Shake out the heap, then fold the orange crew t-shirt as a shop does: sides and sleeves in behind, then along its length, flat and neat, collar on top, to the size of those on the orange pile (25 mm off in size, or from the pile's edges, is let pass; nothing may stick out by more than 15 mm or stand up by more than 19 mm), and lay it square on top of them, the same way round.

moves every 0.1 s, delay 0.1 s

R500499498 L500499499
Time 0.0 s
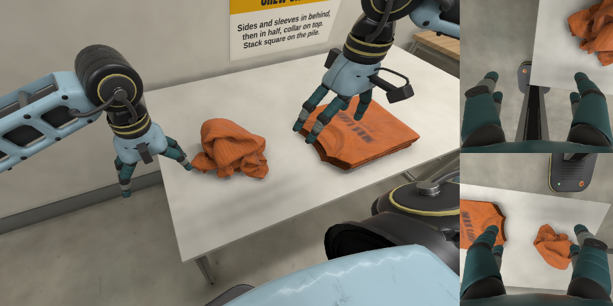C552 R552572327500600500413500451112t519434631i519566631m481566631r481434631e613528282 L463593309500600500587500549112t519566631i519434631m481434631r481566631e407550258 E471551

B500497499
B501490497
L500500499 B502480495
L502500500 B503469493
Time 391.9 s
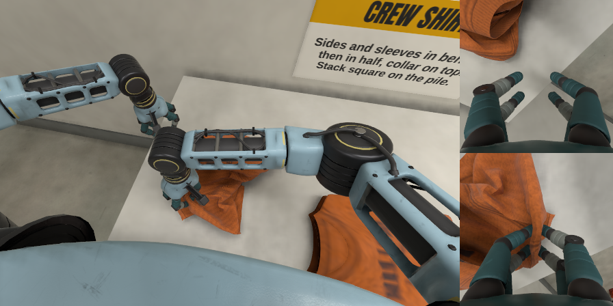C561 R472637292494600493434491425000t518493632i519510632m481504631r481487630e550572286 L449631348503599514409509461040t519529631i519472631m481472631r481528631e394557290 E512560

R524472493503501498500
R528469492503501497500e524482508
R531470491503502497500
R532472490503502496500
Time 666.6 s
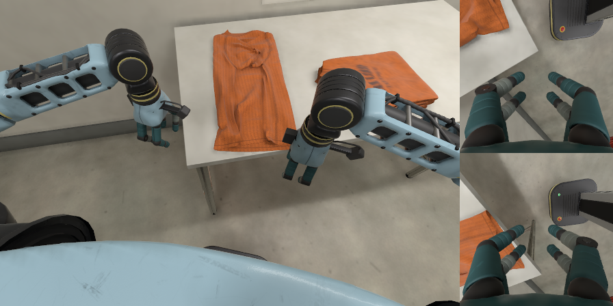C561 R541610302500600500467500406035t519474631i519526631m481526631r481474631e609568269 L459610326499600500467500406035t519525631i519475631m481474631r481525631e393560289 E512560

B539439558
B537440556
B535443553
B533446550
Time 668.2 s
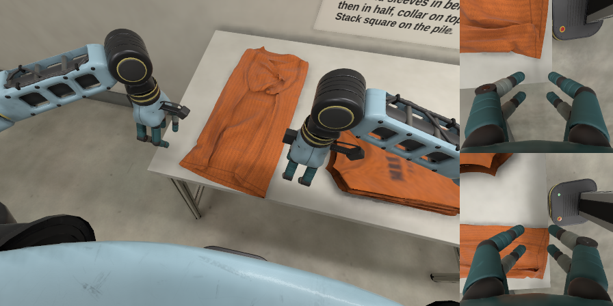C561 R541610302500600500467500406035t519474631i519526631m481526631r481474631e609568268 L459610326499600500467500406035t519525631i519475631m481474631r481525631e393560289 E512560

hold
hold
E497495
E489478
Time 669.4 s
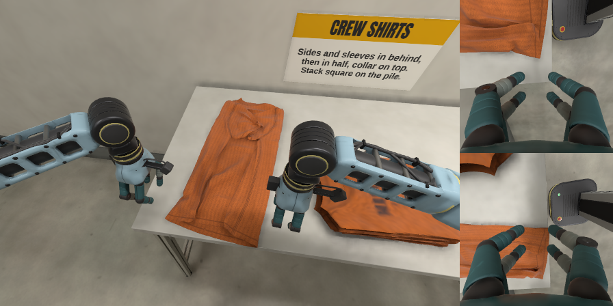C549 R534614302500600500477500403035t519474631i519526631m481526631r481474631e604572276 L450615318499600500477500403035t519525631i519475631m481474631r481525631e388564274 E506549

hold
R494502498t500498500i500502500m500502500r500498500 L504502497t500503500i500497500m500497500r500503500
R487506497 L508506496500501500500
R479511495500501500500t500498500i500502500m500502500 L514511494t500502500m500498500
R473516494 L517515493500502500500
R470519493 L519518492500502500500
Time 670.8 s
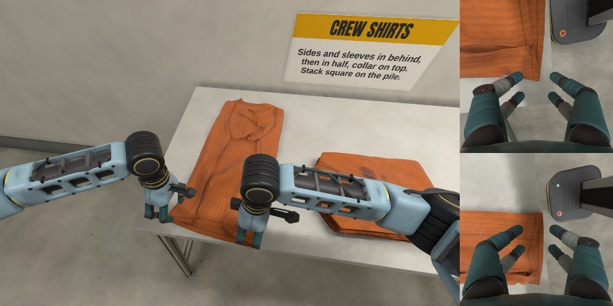C549 R515631299500600499474499403039t519472631i519528631m481528631r481472631e589582281 L461631313500600500471500404040t519528631i519472631m481472631r481528631e394573278 E506549

R499528498 L501528498500501500500
R500525499 L501525499
R501521499 L501521498
R501513499 L501513499
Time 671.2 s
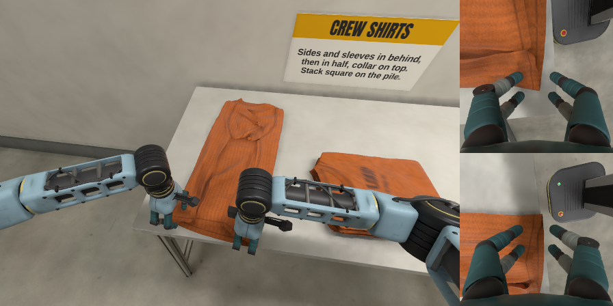C549 R514641299501600500473500404039t519472631i519528631m481528631r481472631e588585280 L462641313500600500470499405040t519528631i519472631m481472631r481528631e395577278 E506549

hold
hold
hold
L500499499
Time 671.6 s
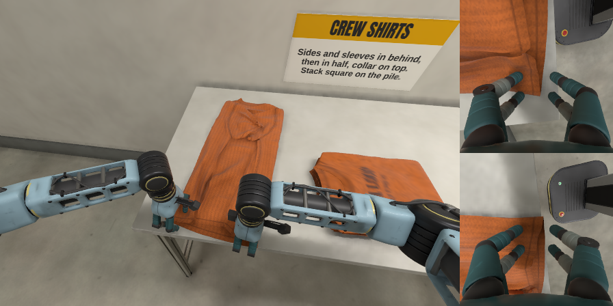C549 R514644299500600500473500404039t519472631i519528631m481528631r481472631e588586279 L462644313500600500470500405040t519528631i519472631m481472631r481528631e395578278 E506549

hold
R500501499 L501501499
R500505499 L502504499
R500508499 L502507499
R501510499500500501500 L502509499
R501508499 L502508499
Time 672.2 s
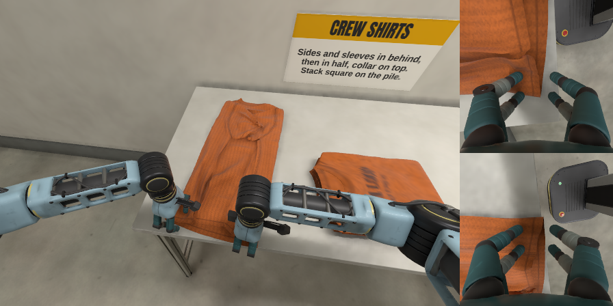C549 R514646299500600500473500404039t519472631i519528631m481528631r481472631e588587279 L462645313500600500470500405040t519528631i519472631m481472631r481528631e396578278 E506549

R501505499
hold
hold
hold
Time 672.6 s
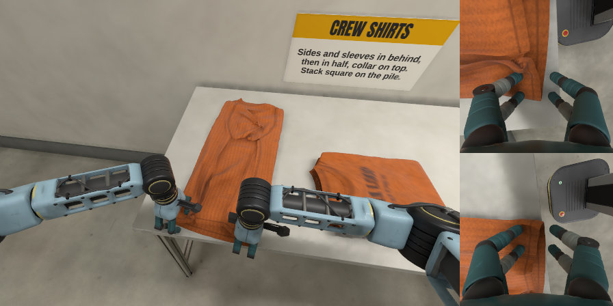C549 R514648299499600500473500404040t519472631i519528631m481528631r481472631e588588279 L463647313500600500470500405040t519528631i519472631m481472631r481528631e396579278 E506549

hold
Rt500502500i500498500m500497500r500502500 Lt500498500i500502500m500502500r500498500
R501501500t500505500i500495500m500495500r500504500 L501500500t500495500i500505500m500505500r500496500
R501501501m500495500 L501500502t500495500r500496500
R501501502t500505500i500495500m500495500r500504500 L501500503t500495500i500504500m500505500r500496500
R501501503t500505500i500495500m500495500r500504500 L501499503t500495500i500504500m500504500r500496500
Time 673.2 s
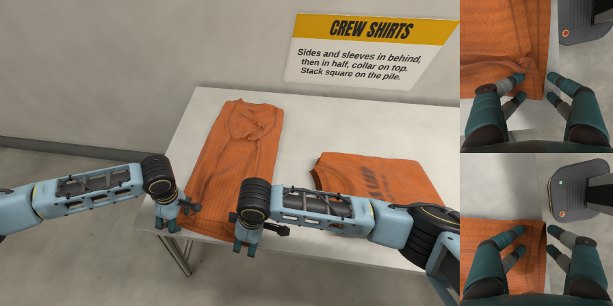C549 R514648299500600500473500404032t519476631i519524631m481523631r481475631e588588279 L463648314500600500470500405032t519523631i519476631m481476631r481525631e396579278 E506549

R501501503t500505500i500495500m500495500r500504500 L502499503t500495500i500504500m500504500r500496500
R501502502t500505500i500495500m500495500r500504500 Lt500495500i500504500m500504500r500496500
R501502502t500505500i500495500m500495500r500504501 L502500503t500495500i500504500m500504500r500496500
R501501502t500505500i500495500m500495500 Lt500495500i500504500m500504500r500496500
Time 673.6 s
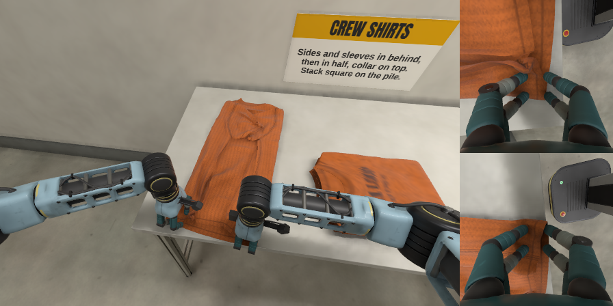C549 R514648301500600500473500404021t519481631i519518631m481518631r481480630e588587279 L463647315500600500470500405021t519517631i519480631m481481631r481520631e397579279 E506549

R501501502t500505500i500495500m500495500r500504501 L501500503t500495500i500504500m500504500r500496500
R501502502t500505500i500495500m500495500r500504500 L501500503t500495500i500504500m500504500r500496500
R501502502t500505500i500495500m500495500r500505500 L501501503t500495500i500504500m500504500r500496500
R501502502t500506500i500495500m500495500r500504500 L501502502t500495500i500504500m500499500r500496500
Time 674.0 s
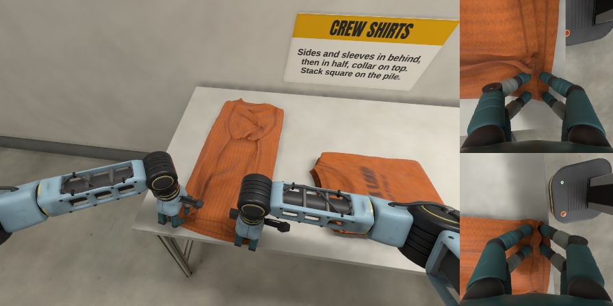C549 R515648302500600501473500404011t519486631i519513631m481512631r481485631e588587279 L464648316500600500470500405010t519511631i519485630m481485631r481516631e398580279 E506549

R501502501t500506500i500495500m500495500r500504501 L501503502t500495500i500499501r500496501
R501502501t500506500i500495500m500494500r500504501 L501503501t500495500r500496500
Rt500506500i500494500m500494500r500504501 L501503501t500495500r500496500
R501502500t500503499i500493499m500493499r500505500 Lt500494500r500495500
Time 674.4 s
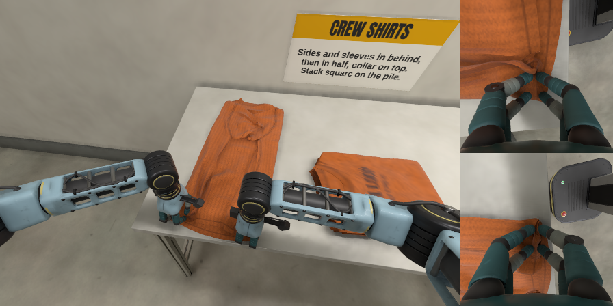C549 R515648303499600501473500404003t519491632i519510632m481509632r481489631e588587279 L464648317500600500470500405002t519506631i519487630m481484631r481512631e398580280 E506549

Rt500501499i500492499m500492499r500506500 Lr500495500
R501502499i500496498r500505499 Lr500495500
Rt500510496i500488494m500488494r500511495 Lt500498499r500495500
Rt500518492i500477487m500477486r500523488 Lt500499499r500495500
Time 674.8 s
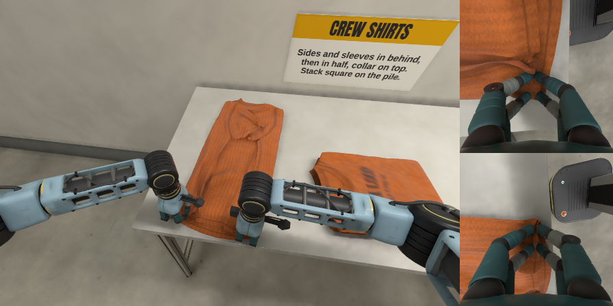C549 R515647303499600501473500404001t519490632i519508632m481507633r481490632e588587280 L464648317500600500470500405001t519503632i519486630m481484631r481506631e398580280 E506549

Rt500524487i500468478m500468477r500532479 Lr500495500
Rm500468477 Lt500495498i500501500m500503499r500497498
Lt500488494i500513495m500515494r500487492
Rt500523487 L500502499t500481488i500523488m500525487r500478484
Lt500478486i500528484m500529484r500474481
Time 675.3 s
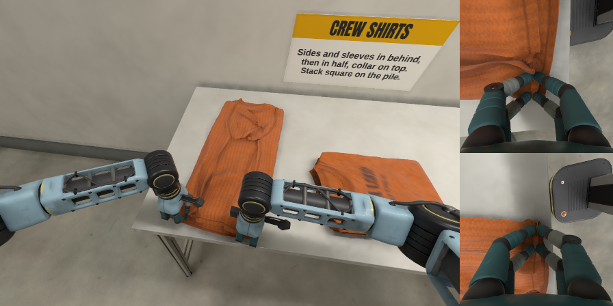C549 R515648303499600500473500404000t518492632i519507632m481506632r481491631e588587279 L464648317500600500470500405000t519503632i519487630m481486630r481501630e398580280 E506549

hold
hold
hold
Li500525486
hold
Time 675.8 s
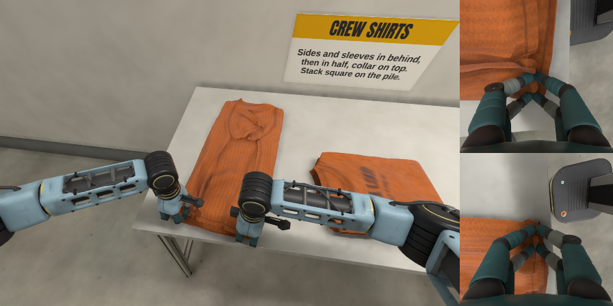C549 R515648303499600500473500404000t518492632i519507632m481506632r481491631e588587280 L464649317500600500470500405000t519500630i519491628m481487630r481501630e398580280 E506549

hold
hold
hold
R500498498 L501497498
R500494497 L500493497
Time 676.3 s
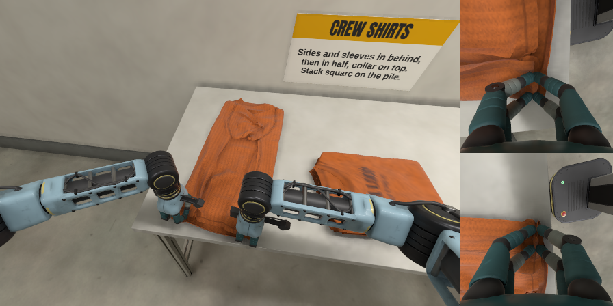C549 R515647303499600500473500404000t518492632i519507632m481506632r481491631e588587279 L464648317500600500470500405000t519500630i519491628m481487630r481501630e398580280 E506549

R499489495499500499500 L499487495
R499484493 L499482493
R498482491 L498480491
R497481490 L498480490i500524487
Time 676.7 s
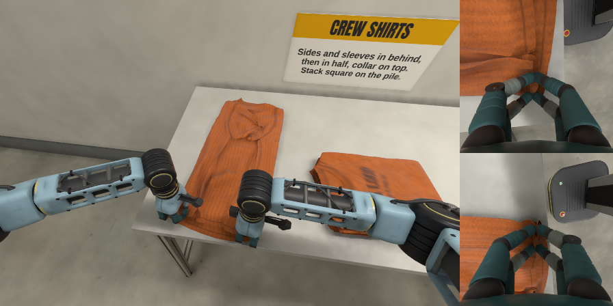C549 R515644301500600500473500404000t518492632i519507632m481506632r481491631e588586279 L463644315500600500470500405000t519500630i519491628m481487630r481501630e397579279 E506549

R497482488 L497482488
R497483487 L497483487
R497484486 L497483486
R497484486 L497483486500499501500
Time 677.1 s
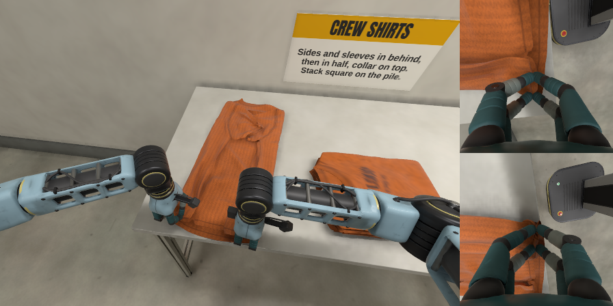C549 R514638297500600500473500404000t518492632i519507632m481506632r481491631e588585280 L462638312500600500470500405000t519500630i519491628m481487630r481501630e395576277 E506549

R496484484 L496484485
R496485483 L496485483
R496486482 L495486482499499500500
R496486481 L495486481
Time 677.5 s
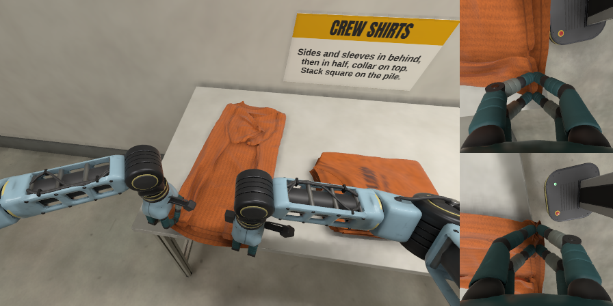C549 R512633292500600500473500404000t518492632i519507632m481505632r481492631e588584281 L461633307499600501471500404000t519500630i519491628m481487630r481501630e392574276 E506549

R495487480 L494487480500498500500
R495488479 L494488479
R496490481 L495490481
R497492484e496494505 L496493485
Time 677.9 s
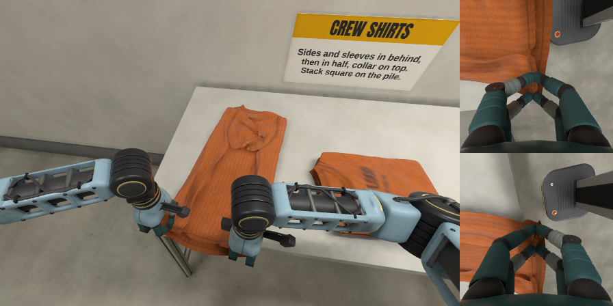C549 R511629286500600500473500404000t518492632i519507632m481505632r481492631e586584282 L459629301500600501472501404000t519500630i519491628m481487630r481501630e389571272 E506549

L498496490
hold
R500499498
hold
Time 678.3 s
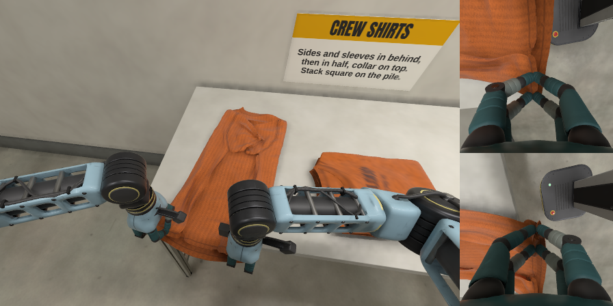C549 R510627283500600500473500404000t518492632i519507632m481505632r481492631e586583283 L458628298500600500472500404000t519500630i519491628m481487630r481501630e387570270 E506549

L501499499
hold
hold
hold
hold
hold
hold
hold
hold
hold
hold
hold
hold
hold
hold
hold
hold
hold
hold
hold
hold
hold
hold
hold
hold
hold
hold
hold
hold
hold
hold
hold
hold
hold
hold
hold
hold
hold
hold
Rm500470479
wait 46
R501504499 L501504499
R501508499 L501509500
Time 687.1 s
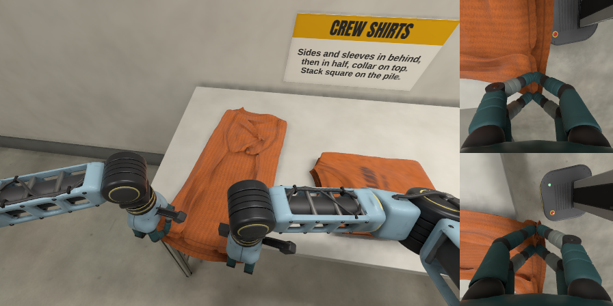C549 R510627283500600499473500404000t518492631i519507632m481505631r481492631e585583283 L458627298500600500472500404000t519500630i519491628m481487630r481501630e387570270 E506549

R502514501 L501517501
R502518503 L502521503
R502520505 L502523505
R502520506 L503523507
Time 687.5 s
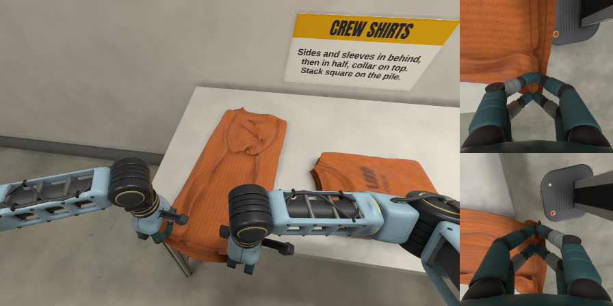C549 R510632284500600499473499404000t518492631i519507632m481505631r481492631e586584282 L458633299500600500472500404000t519500630i519491628m481487630r481501630e388572271 E506549

R503518507 L503522509501500499500
R504517509 L504520511503499499500
R505516513 L505518514504499498500
R505515515 L506516516505500499500
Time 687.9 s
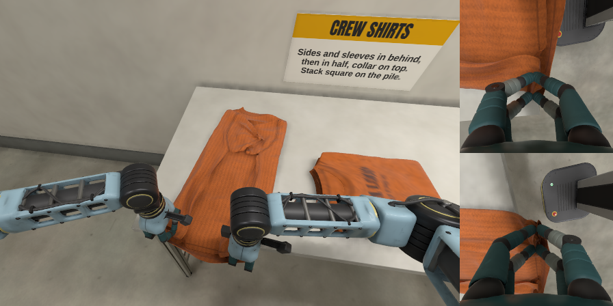C549 R511638287500600499473499404000t518492631i519507632m481505631r481492631e587585281 L459641302500600501473501404000t519500630i519491628m481487630r481501630e390575271 E506549

R505511514 L505513515505500499500
R504508512 L504510513504500499500
R503504507 L503505508
R501502503
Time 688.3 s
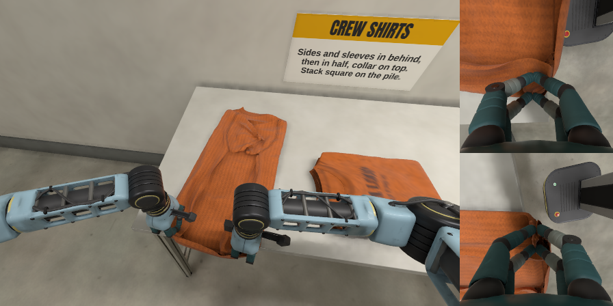C549 R512642292500600499473499404000t518492631i519507632m481505631r481492631e587586280 L461645307501600506473506404000t519500630i519491628m481487630r481501629e391577272 E506549

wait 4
Lm500527485r500475482
Lt499490493i500516492m500519490r500485489
Lt499511500i500497500m500501499r500508499
Lt500523501i500481503m500485501r500526502
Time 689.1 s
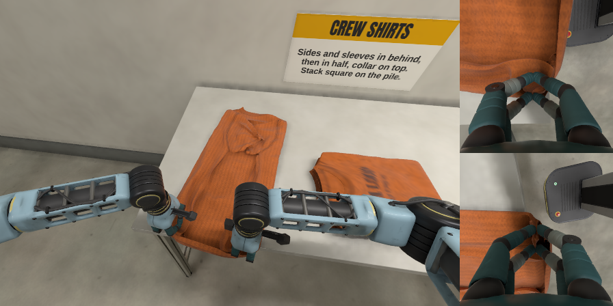C549 R512642292500600499473499404000t518492631i519507632m481505631r481492631e588586280 L461645308502600506473507404000t519501630i519491628m481487630r481502629e392578273 E506549

Lt500526501i500478503m500481502r500530502
Lt500521501
Li500491501m500491501r500512500
Lm500497500r500503500
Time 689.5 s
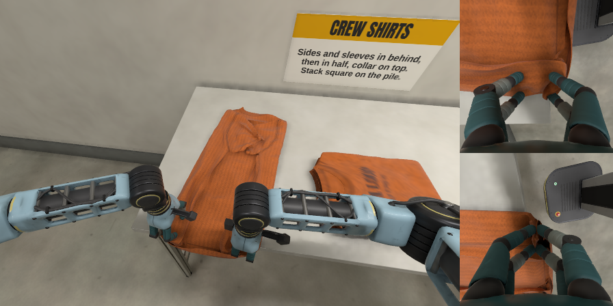C549 R512642292500600499473499404000t518492631i519507632m481505631r481492631e588586280 L461645308502600506473507404040t519528631i519472631m481471631r481529631e392578273 E506549

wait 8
L501498499
hold
hold
hold
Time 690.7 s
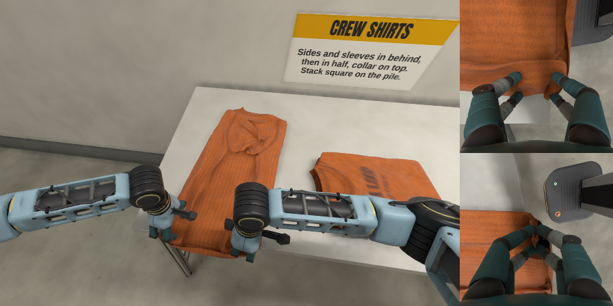C549 R512642292500600499473499404000t518492631i519507632m481505631r481492631e588586280 L461645308502600506473507404045t518531631i519470631m481469631r481530631e392578273 E506549

L500499499501500500500
hold
hold
hold
L500499496501500500500t500506500i500494500m500495500r500506500
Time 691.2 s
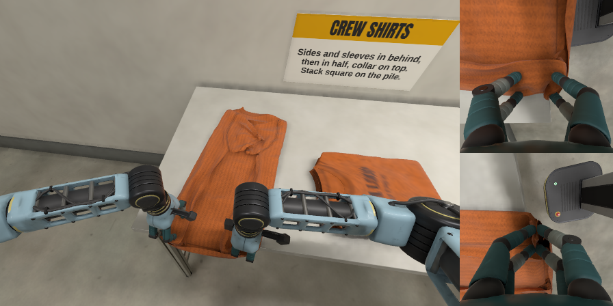C549 R512642292500600499473499404000t518492631i519507632m481505631r481492631e588586280 L461645308502600507473507404045t518531631i519470631m481469631r481530631e392578273 E506549

L499498492502500499500
L498497486503500499500
L496496481505500499500
L495496478508500498500
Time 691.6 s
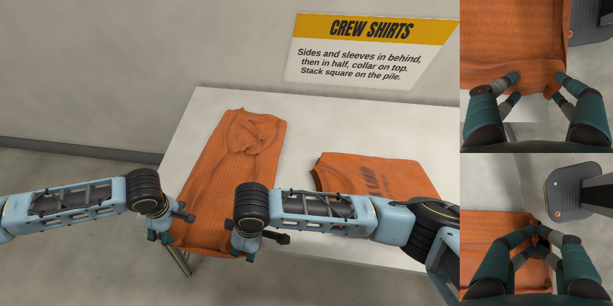C549 R512642292500600499473499404000t518492631i519507632m481505631r481492631e587586280 L461644306503600509473509404055t518536631i519465631m481465631r481535631e390577271 E506549

L495497477510500497500m500499500
L496498480510500497500
L498499483508500497500
hold
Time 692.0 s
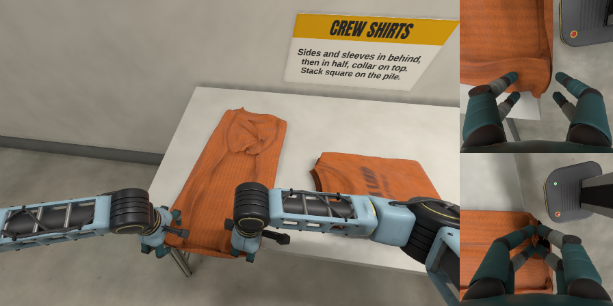C549 R512642292500600499473499404000t518492631i519507632m481505631r481492631e588586280 L459644300505598519474520406056t518536631i519464631m481464631r481536631e386574265 E506549

hold
L500500498501500500500
hold
hold
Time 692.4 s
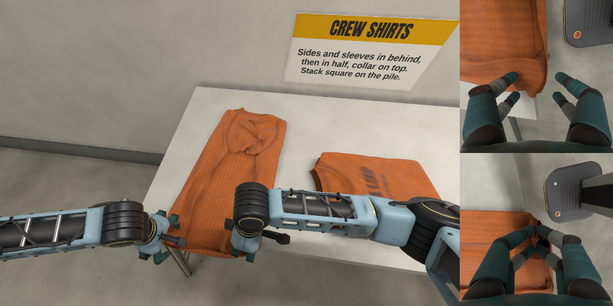C549 R512642292500600499473499404000t518492631i519507632m481505631r481492631e588586280 L459643297507597523474524406056t518536631i519464631m481464631r481536631e384573263 E506549

hold
L501499499
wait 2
L501501498501500500500
L502504497502499500500
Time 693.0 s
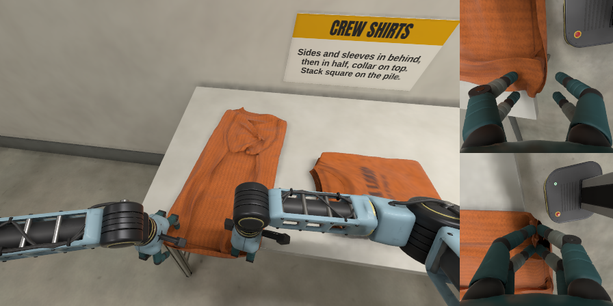C549 R512642292500600499473499404000t518492631i519507632m481505631r481492631e588586280 L459643297507597523474524407056t518536631i519464631m481464631r481536631e384573262 E506549

L502508496504499499500
L503511496505498499500
L503513495506497498500
L503514494507497498500e503506498
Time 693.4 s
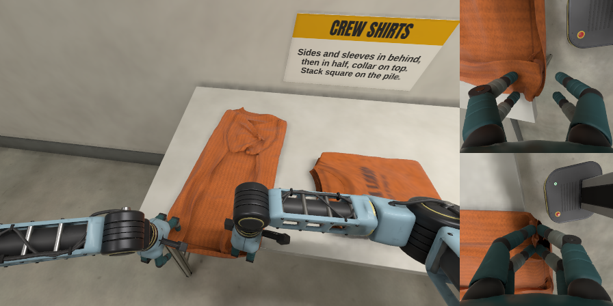C549 R512642292500600499473499404000t518492631i519507632m481505631r481492631e588586280 L459646297507596527476528407056t518536631i519464631m481464631r481536631e384574262 E506549

L504512494506498498500
L503510495505498499500
L503506496
L502503497502499500500
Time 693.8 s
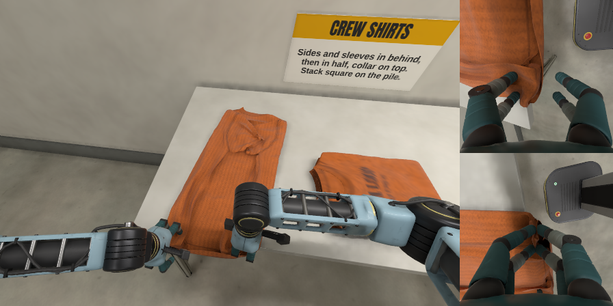C549 R512643292500600499473499404000t518492631i519507632m481505631r481492631e588586280 L460650295508594534479535409057t518536631i519464631m481464631r481536631e385576261 E506549

L501501498
hold
Li500501500
Li500502500
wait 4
Li500503500
Li500503499
L501500500t500495500i500506500m500505500r500495500
L501499502i500505500
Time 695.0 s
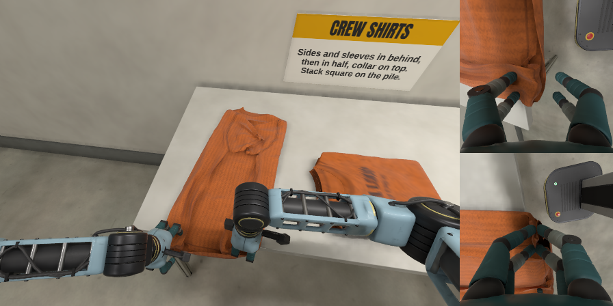C549 R512643292500600499473499404000t518492631i519507632m481505631r481492631e588586280 L460651295508593535479536409057t518536631i519463631m481464631r481536631e385576261 E506549

L501499503t500495500i500505500m500505500r500495500
L501498503t500495500i500505500m500505500r500495500
L501498503t500495500i500505500m500505500r500495500
L501498503t500495500i500505500m500505500r500495500
